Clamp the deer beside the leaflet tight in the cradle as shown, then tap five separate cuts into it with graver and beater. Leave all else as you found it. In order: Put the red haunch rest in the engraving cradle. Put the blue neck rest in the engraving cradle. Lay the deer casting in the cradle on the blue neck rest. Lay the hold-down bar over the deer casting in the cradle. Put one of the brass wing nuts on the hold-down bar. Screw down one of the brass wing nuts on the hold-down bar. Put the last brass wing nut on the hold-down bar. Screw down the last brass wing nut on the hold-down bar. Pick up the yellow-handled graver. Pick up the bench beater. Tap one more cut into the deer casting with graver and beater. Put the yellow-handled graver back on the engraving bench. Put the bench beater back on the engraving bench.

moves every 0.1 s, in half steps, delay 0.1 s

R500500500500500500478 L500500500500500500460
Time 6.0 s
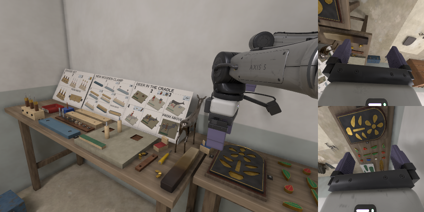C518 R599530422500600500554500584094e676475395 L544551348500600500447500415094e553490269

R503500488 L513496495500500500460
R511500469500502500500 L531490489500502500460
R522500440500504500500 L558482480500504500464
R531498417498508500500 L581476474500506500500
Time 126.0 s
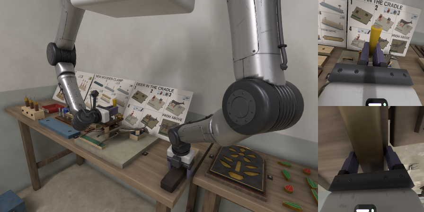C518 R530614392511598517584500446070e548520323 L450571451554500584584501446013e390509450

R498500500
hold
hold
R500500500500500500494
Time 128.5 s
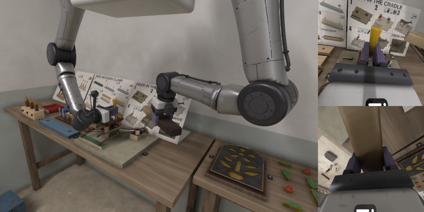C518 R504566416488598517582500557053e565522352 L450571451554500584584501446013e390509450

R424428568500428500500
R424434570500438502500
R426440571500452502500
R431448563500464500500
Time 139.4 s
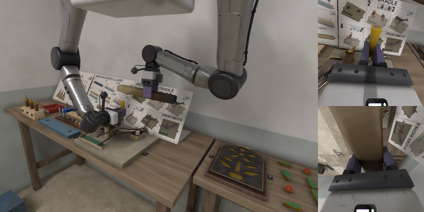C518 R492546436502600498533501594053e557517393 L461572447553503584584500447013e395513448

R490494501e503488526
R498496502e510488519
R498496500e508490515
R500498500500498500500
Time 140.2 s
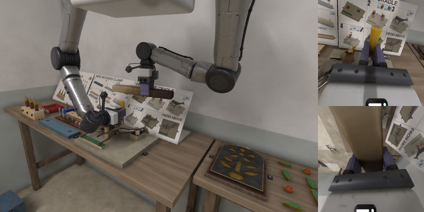C518 R490545436504600498529500596053e559515398 L461572447554503584584500446013e395513448

R496510502 L500528502
R498580500 L500522500500500502500
R500630500 L500508500500500502500
R500534498
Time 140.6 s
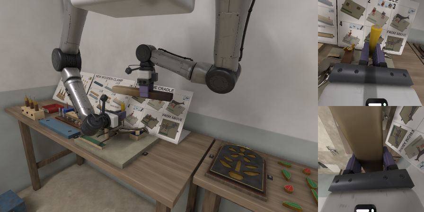C518 R490556436504600499530500595053e558516395 L461576447554502584584500446013e397514447

R500400500e511482529 L498502500
R502386502e512478537 L498488500
R502450500e506488521 L498474500
L498476500
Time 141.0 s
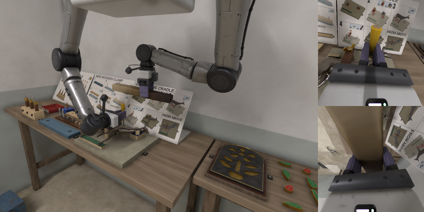C518 R490545436504600499530500595053e559514399 L461574447553503584584501446013e395513448

L500488500
hold
hold
R502494498500506502500e506498503 L500494498494500495500
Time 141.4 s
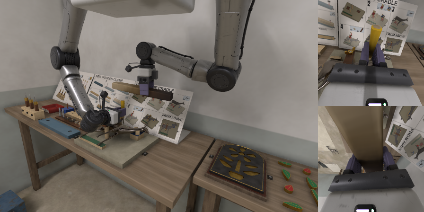C518 R490545436504600499530500595053e559514399 L461572447554503584584501446013e395512448

R507494495500514502500e512496503 L502490496485498490500
R518514482500526500500e524500484 L507494493468496478500
R532544465500540500500e529514451 L510500485453496469500
R546570447500556500500e534526411 L510508481446494462500
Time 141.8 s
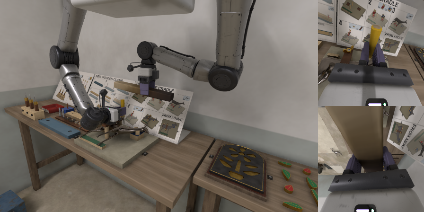C518 R492547434503600499543500590053e563514395 L461570446553511584585483449013e393511449

R555584435500568500500e532530387 L510512481444494460500
R560590432500576500500e529526376 L512516481444494460500
R562592430498582500500e524518374 L512518481446494462500
R560590430498584500500e510514370 L512518485459496471500
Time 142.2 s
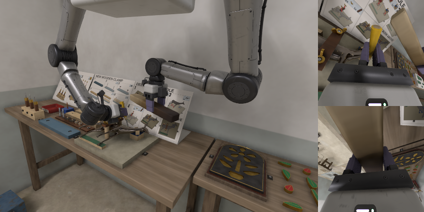C518 R504565421502600497582500558053e569520370 L464573442555529578575443468013e391510450

R560590430498584500500e499506373 L509516487476498481500
R558592430496582500500 L505512492489498491500
R560592430496580500500 L503506494494500495500
R558592432496574500500
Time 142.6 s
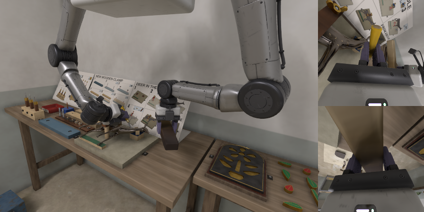C518 R516584406499600493600501500053e569520346 L465576440557535574568429480013e391510450

R555590435496566502500 L500500500500500500500
R548584445496556502500
R537574458498544500500
R521556476498528500500
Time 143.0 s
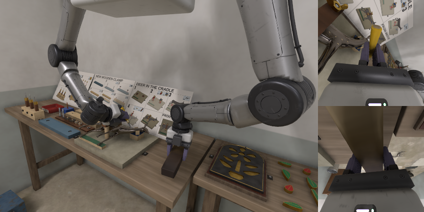C518 R527603393495600491590501455053e566519335 L466576439558535574568429481013e391510450

R507540491500514500500
R502530500
R500526500
R498516500
